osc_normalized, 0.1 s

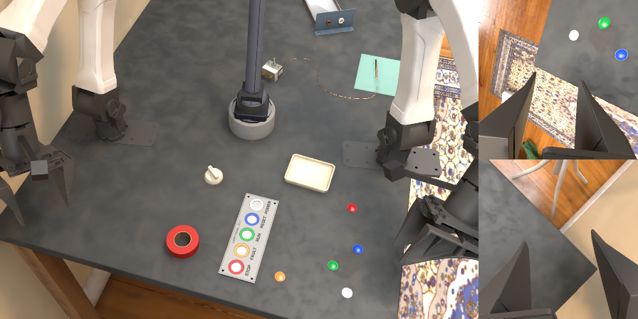R 341 -305 119, 41 8 -91, 71 -65 26, 75. L 332 275 108, 49 -34 -80, -85 1 -53, 51. Camera 717 66 796, -61 -8 -79, -13 99 0

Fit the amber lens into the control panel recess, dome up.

[0.000, 0.000, 0.000, 0.000, 0.000, 0.000, -1.00, 0.003, -0.080, -0.019, 0.099, -0.062, -0.176, -0.23]
